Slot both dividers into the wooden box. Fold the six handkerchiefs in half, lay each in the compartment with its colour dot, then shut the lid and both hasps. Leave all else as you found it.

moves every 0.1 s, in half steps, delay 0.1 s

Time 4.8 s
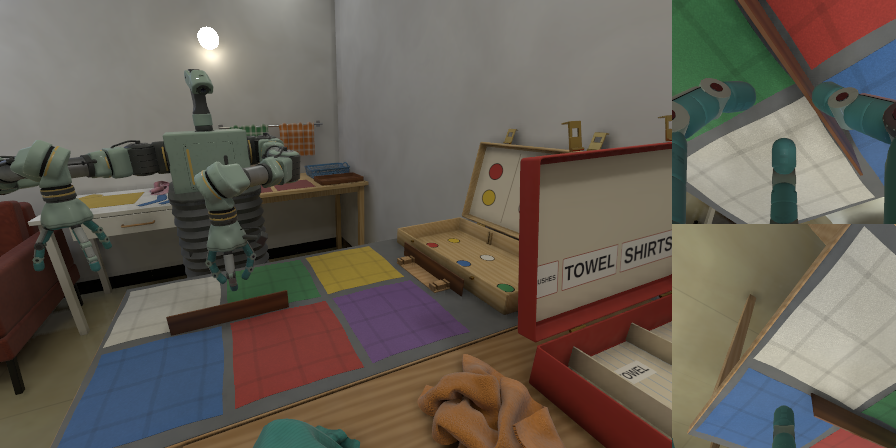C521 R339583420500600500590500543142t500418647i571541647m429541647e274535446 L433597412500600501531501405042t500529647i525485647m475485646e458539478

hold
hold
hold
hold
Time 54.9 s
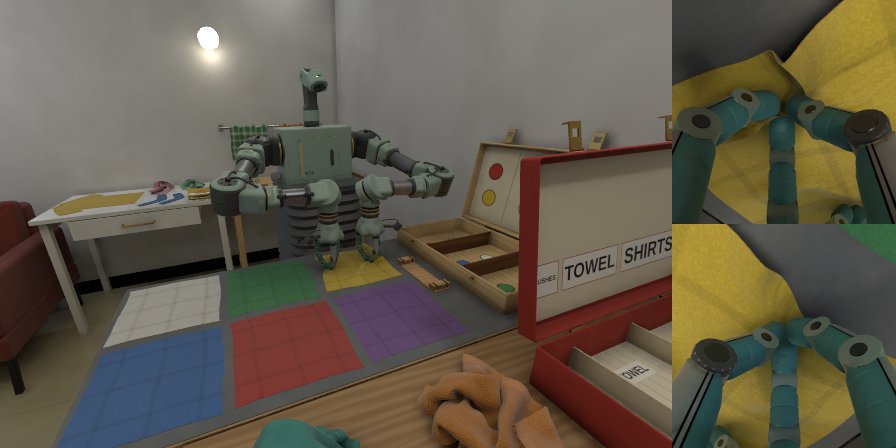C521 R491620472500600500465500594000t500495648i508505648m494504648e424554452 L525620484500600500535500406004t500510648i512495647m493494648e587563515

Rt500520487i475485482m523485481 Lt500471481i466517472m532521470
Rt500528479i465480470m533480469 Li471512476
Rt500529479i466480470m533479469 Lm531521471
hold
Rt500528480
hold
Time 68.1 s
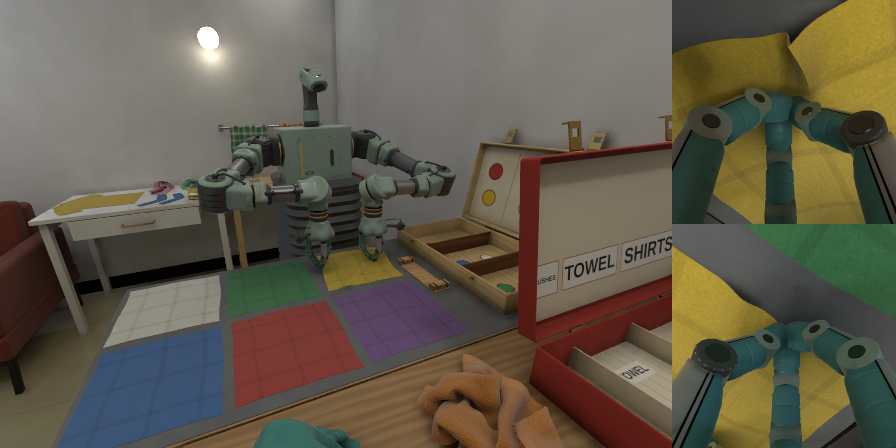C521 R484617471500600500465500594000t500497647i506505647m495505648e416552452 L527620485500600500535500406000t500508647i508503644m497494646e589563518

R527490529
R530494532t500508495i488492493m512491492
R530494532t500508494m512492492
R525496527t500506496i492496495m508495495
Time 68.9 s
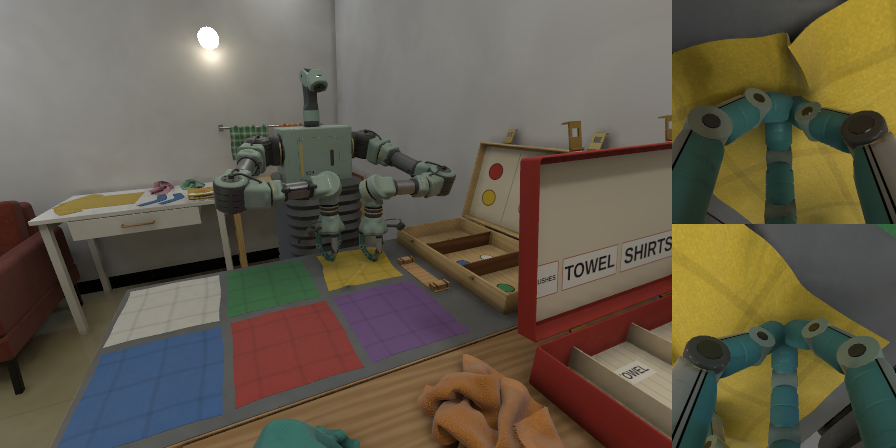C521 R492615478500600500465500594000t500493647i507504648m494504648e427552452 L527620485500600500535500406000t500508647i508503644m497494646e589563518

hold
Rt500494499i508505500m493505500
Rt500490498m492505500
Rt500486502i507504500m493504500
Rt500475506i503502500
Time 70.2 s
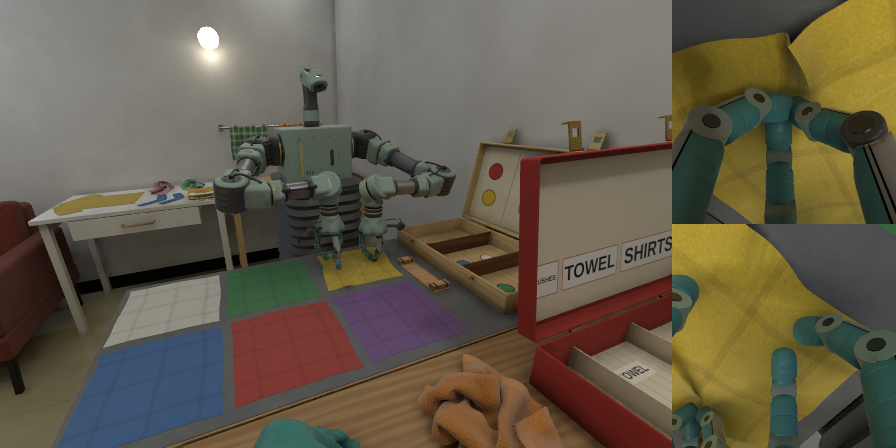C521 R492615478500600500465500594050t500431648i513508646m487508646e427552452 L527620485500600500535500406000t500508647i508503644m497494646e589563518

hold
Lt500503497i504490502m497503498
Rt500499500 Lt500509498i506489502m491499500
Lt500522506m490499501
Lt500524506i504494502
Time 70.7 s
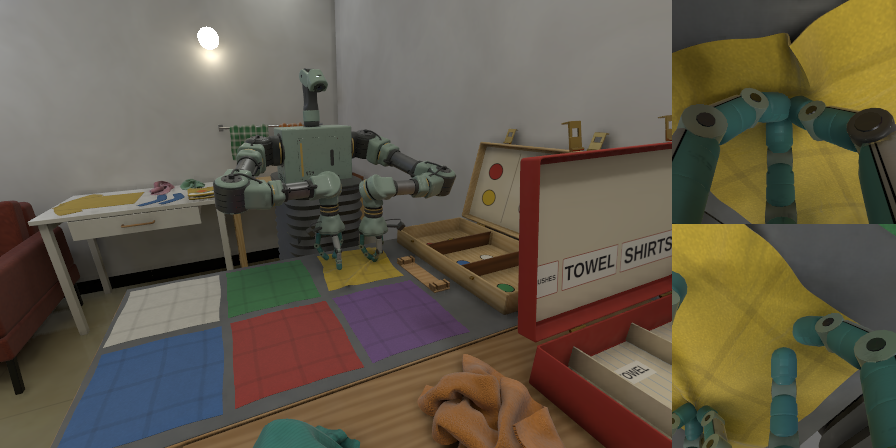C521 R492615478500600500465500594053t500427647i513508646m487508646e427552452 L527621485500600500535500406003t500511645i510499644m494495645e589563518

Lt500524505
Lt500524504
Lt500525503
Lt500525502
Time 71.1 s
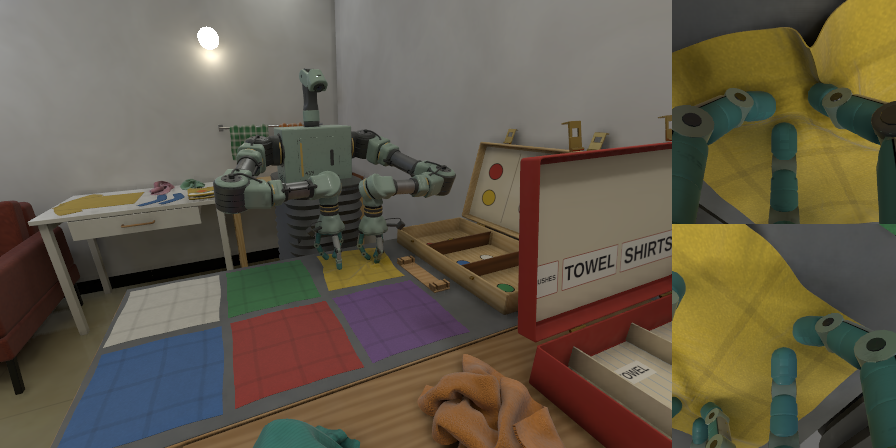C521 R492615478500600500465500594053t500427647i513508646m487508646e427552452 L527620486500600500535499406022t500528649i513493646m487493647e589563518

Lt500525501
Lt500525499
Lt500524498
Lt500523496
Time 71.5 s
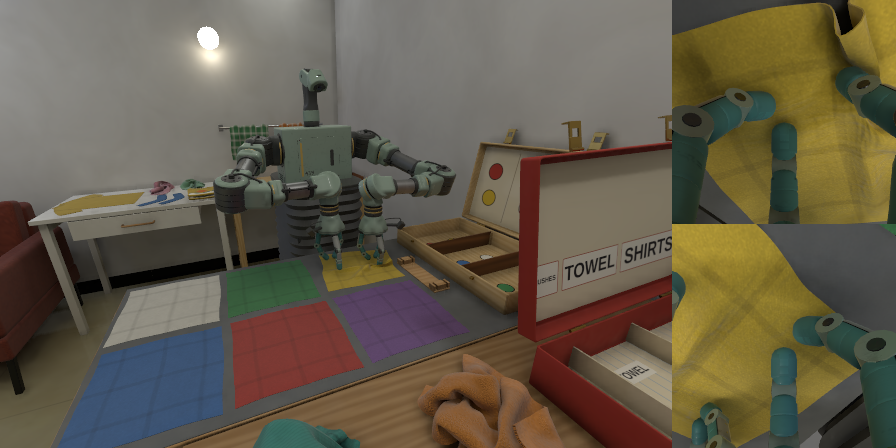C521 R492615478500600500465500594053t500427647i513508646m487508646e427553452 L527620485501600499535499406039t500553650i513493646m487493647e589563518

Lt500516497
hold
hold
hold
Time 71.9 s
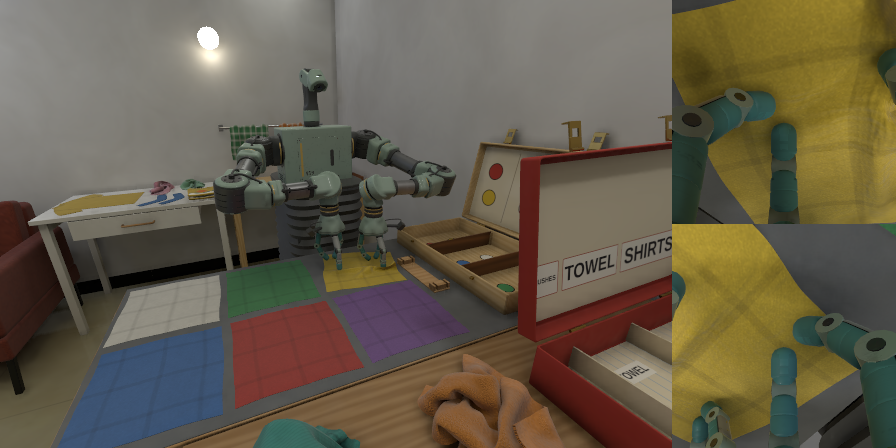C521 R492615478500600500465500594053t500427647i513508646m487508646e427552452 L527621485500600500535500406051t500571647i513493646m487492646e589563518

Lt500501500
hold
hold
hold
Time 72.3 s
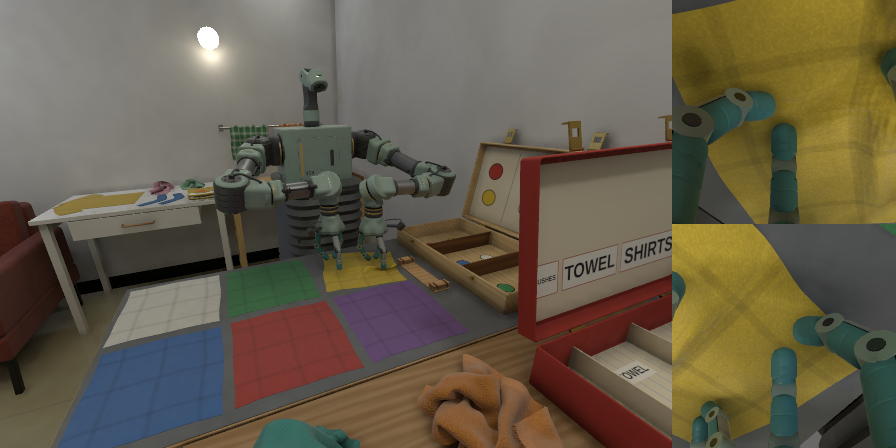C521 R492615478500600500465500594053t500427647i513508646m487508646e427552452 L527621485500600500535500406052t500573647i513493646m487492646e589563518

hold
L499498502
L499492502
L499484502
L499476502
L499470502
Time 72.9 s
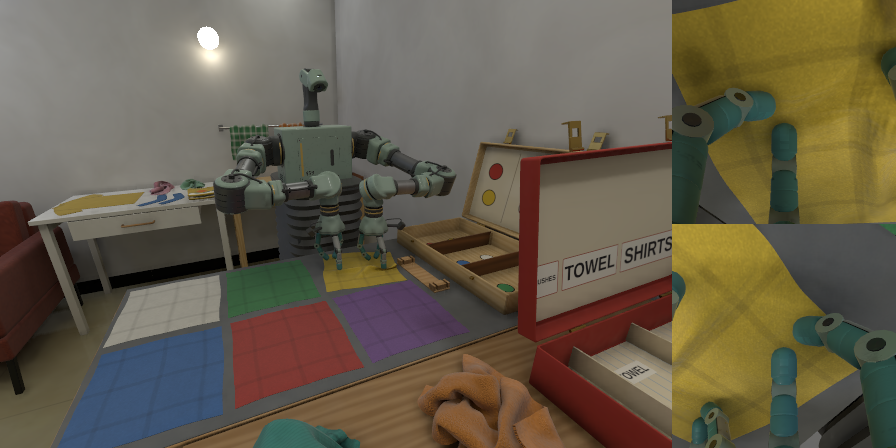C521 R492615478500600500465500594053t500427647i513508646m487508646e427552452 L528620485500600500535500406053t500573647i513493646m487492647e589562518

L499470502
L500474500
L500482500
L499488502
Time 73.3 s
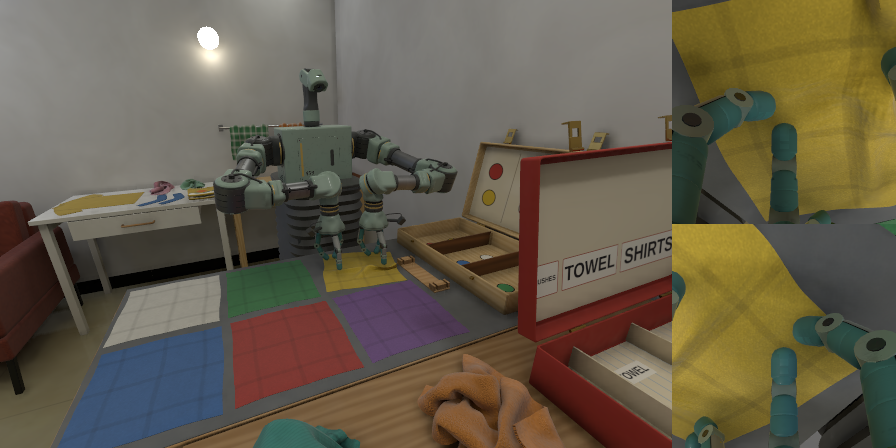C521 R492615478500600500465500594053t500427647i513508646m487508646e427552452 L528615485500600500535500406053t500573647i513493646m486492647e590559517

L499494502
hold
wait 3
L508498502490500497500
L516498503483500495500
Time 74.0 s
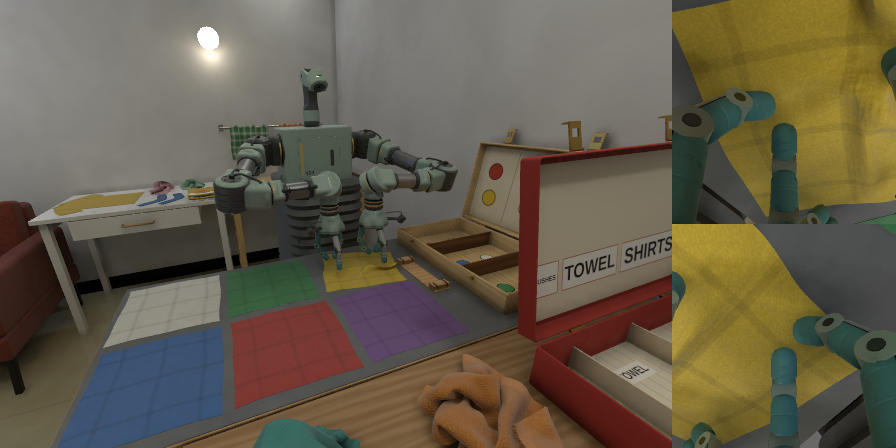C521 R492615478500600500465500594053t500427647i513508646m487508646e427552452 L528614485500600500535500406053t500573647i513493646m486492647e590559517

L520500502476500490500
L520502502474500490500
L516504501474500490500e514486510
L514506502474500490500e511478505
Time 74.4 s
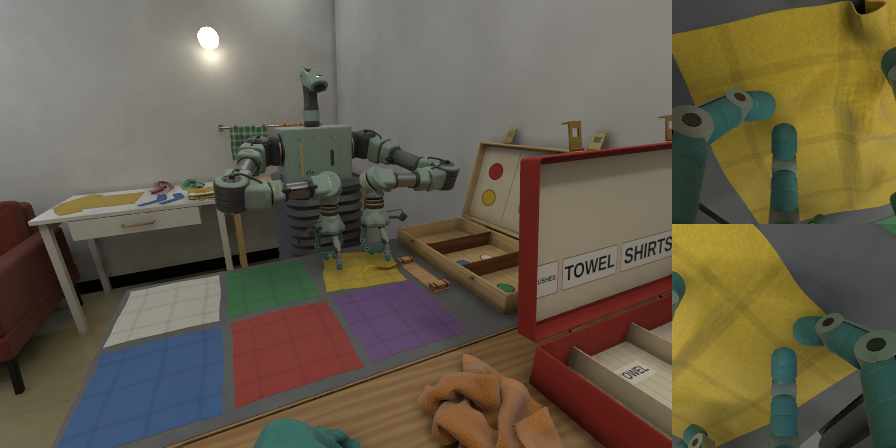C521 R492615478500600500465500594053t500427647i513508646m487508646e427552452 L531615485504599488534487407053t500573647i513493646m486492647e592558519

L510510501478500491500e510480503
L506514502483500493500e504486499
L504522501490500497500e502494501
L502526501494500498500e499494498
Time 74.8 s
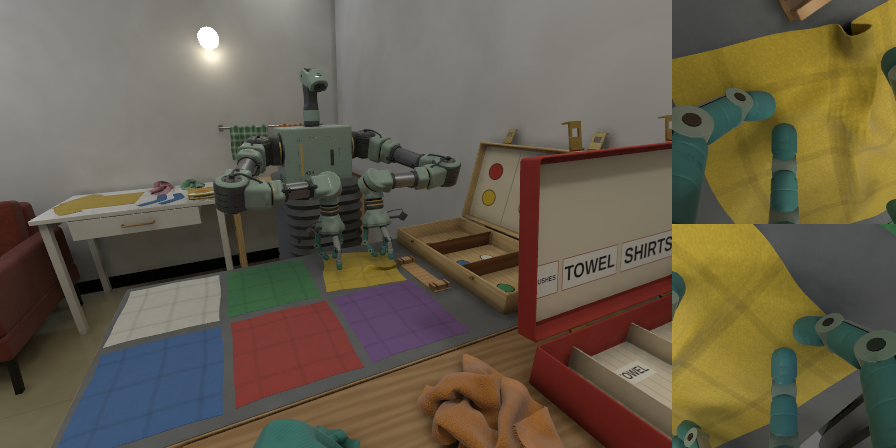C521 R492615478500600500465500594053t500427647i513508646m487508646e427552452 L533617484510596475533473410053t500573647i513493646m486492647e594555520

L500520500e501496498
L499510502
L495502509
L491500516m499499501
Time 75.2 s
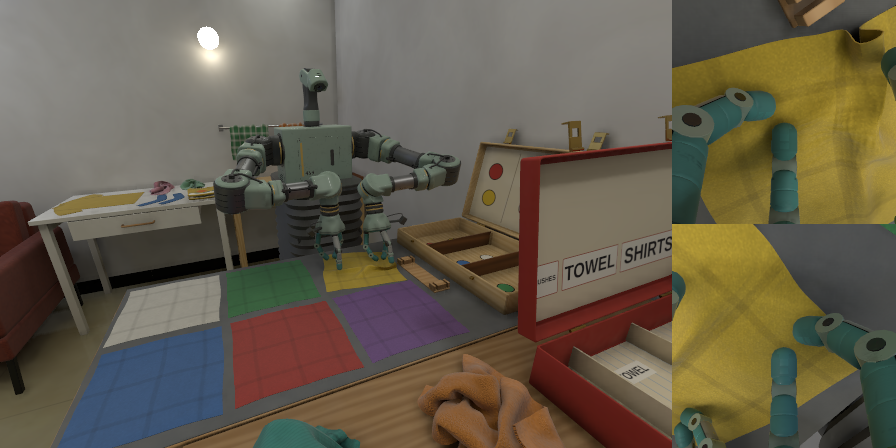C521 R492615478500600500465500594053t500427647i513508646m487508646e427552452 L534620484510595472533470411052t500573647i513493646m487493646e594554519

L487500521i500498501m499497501
L485500522i500497502m498496501
L485500522i500496502m498494501
L487500523i500495502m497494501e492496491
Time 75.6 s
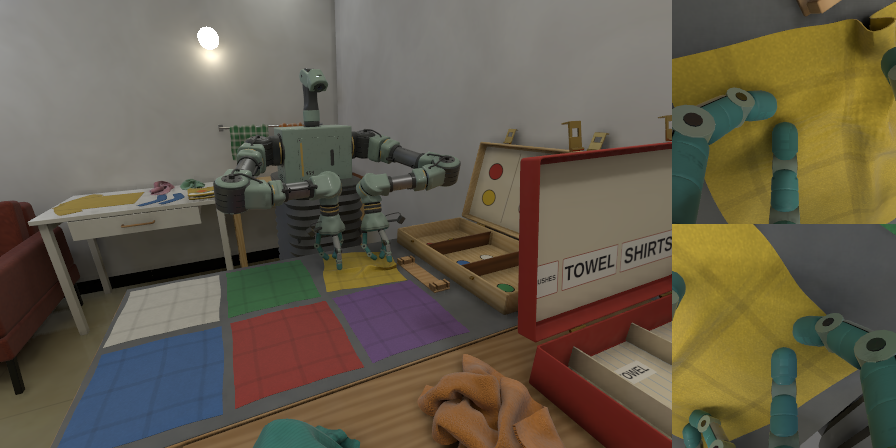C521 R492615478500600500465500594053t500427647i513508646m487508646e427552452 L532620487510595472533470411051t500573647i513494646m487493646e593554519

L486500525i501493502e493490489
L486500525e490486486
L487502523
L487502523
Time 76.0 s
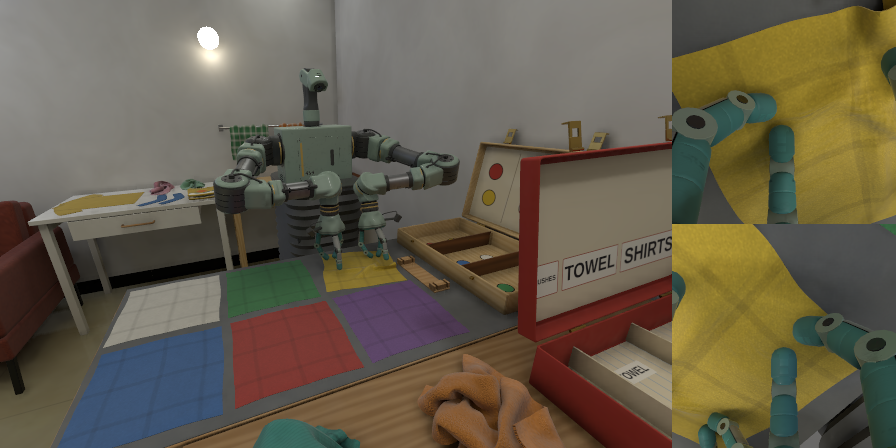C521 R492615478500600500465500594053t500427647i513508646m487508646e427552452 L530620490510595472533470411053t500573647i511492647m486490646e592552517

L487502523
L486502525
L486502525
L487502523
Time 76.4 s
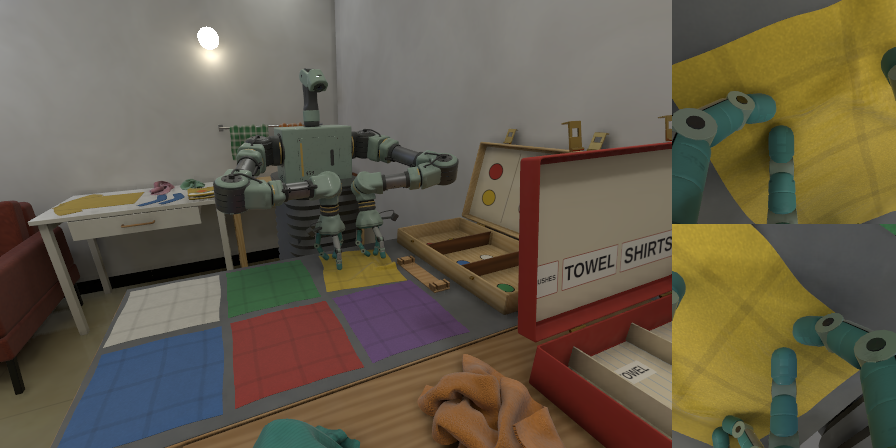C521 R492615478500600500465500594053t500427647i513508646m487508646e427552452 L528620493510595472533470411053t500573647i511492647m486490646e590552515

L490502518
hold
hold
hold
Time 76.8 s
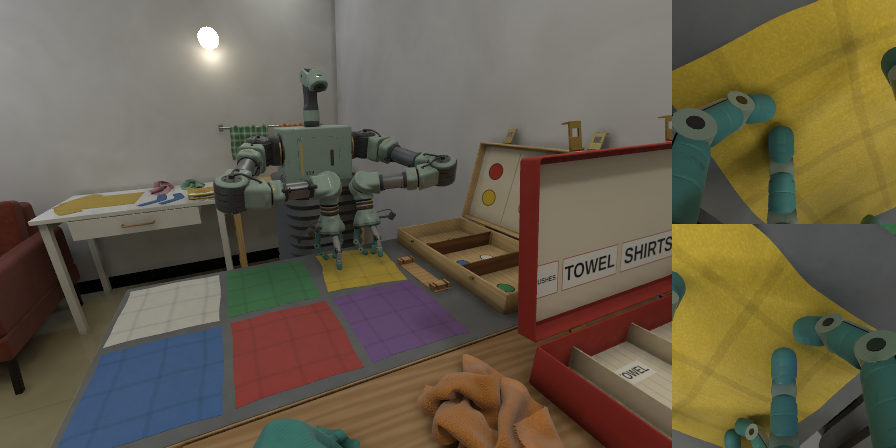C521 R492615478500600500465500594053t500427647i513508646m487508646e427552452 L526620496510595472533470411053t500573647i511492647m486490646e589553514

L499498504502500501500
L499494504
R499498504 L499488502504500501500
L499482502506500502500i503503499m502505500
L501478498508500502500i503506498m502505500
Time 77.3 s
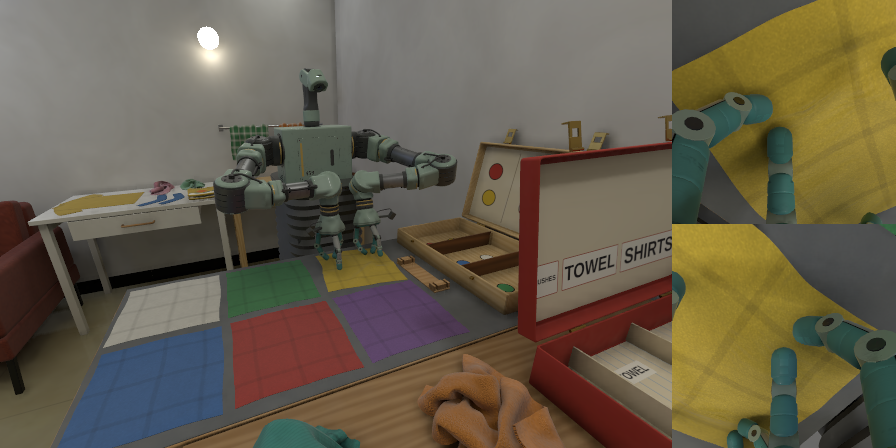C521 R492615478500600500465500594053t500427647i513508646m487508646e427552452 L526619496510596473533471410056t500573647i512488648m485488647e589552514

L501480496508500502500i501504498
R501498504500502500500 L506486494511504504500
R501498504500506500500 L507492490515508505500i499499501
R501498504502510501500 L514496483519510506500
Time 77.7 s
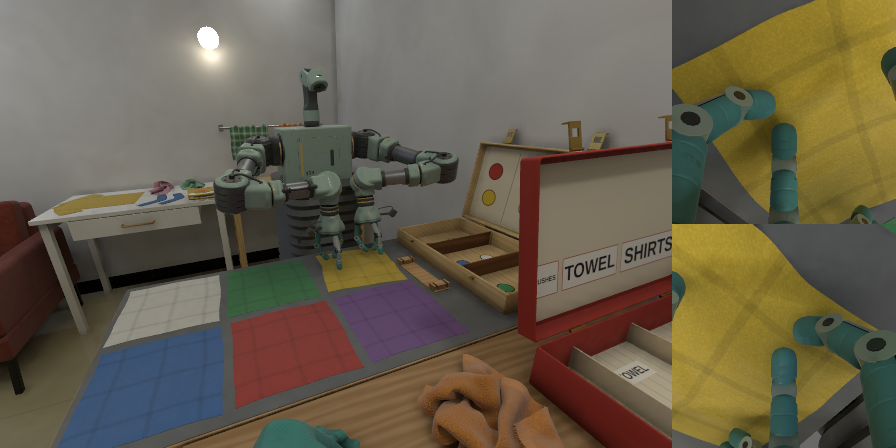C521 R492615479500600500466500594053t500427647i513508646m487508646e427553452 L527616496508597478533476409053t500573647i514493646m487492647e590550515

R501500504502510501500 L515498479519510506500
R501502504500510500500 L518500476519510506500i499500500
R501502504500510500500 L518500476519510506500
R499504504500510500500 L515500479519510506500
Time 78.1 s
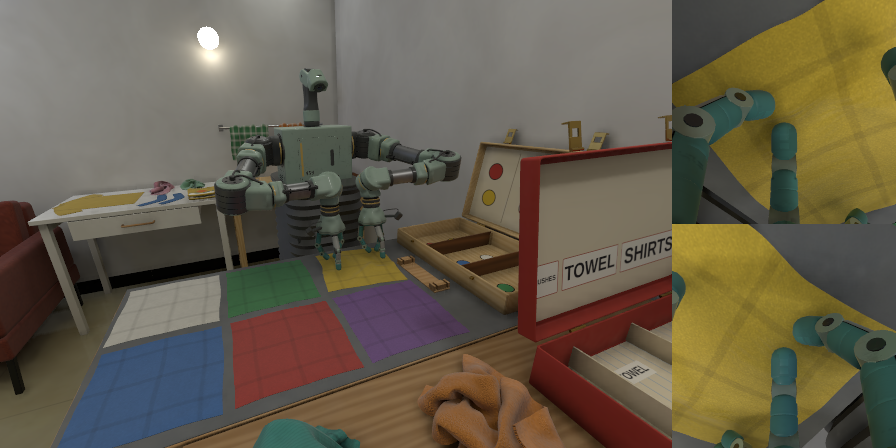C521 R492616479500600501471499596053t500427647i513508646m487508646e428554452 L529616492504599489528488405053t500573647i514492647m487493647e593550517

R499504504500510500500 L512502483519508506500
R499510502 L506508487513506504500
R499514502500504500500 L504514493
R499518502 L501516498
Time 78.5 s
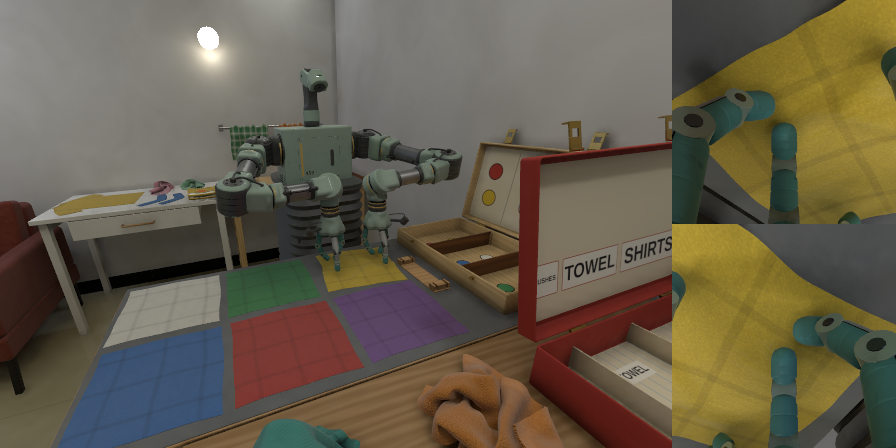C521 R492617479500600500477500597053t500427647i513508646m487508646e428555453 L531617489501600500524500403053t500573647i513492647m487493647e594549518

R499516502 L500516500
R499512502 L500512500500500500500
R498508501 L498508501
hold
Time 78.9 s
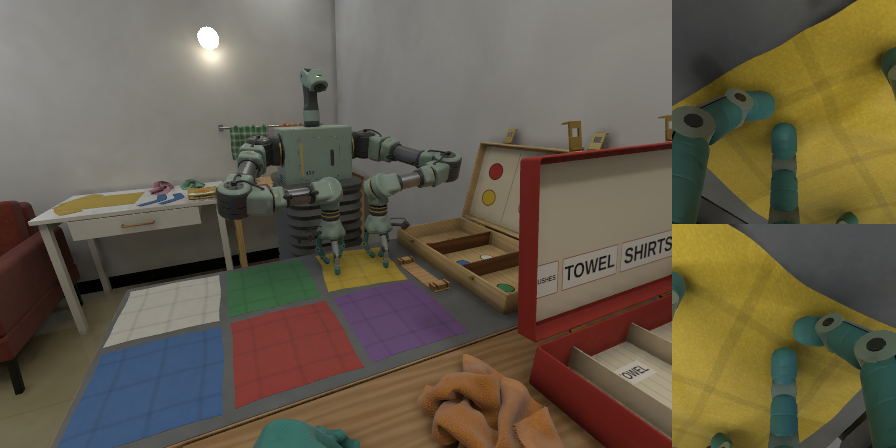C521 R492620479500600501477499597053t500427647i513508646m487508646e428557453 L532620489500600501523501403053t500573647i513492647m487493647e594551518

hold
hold
Lt500486501
hold
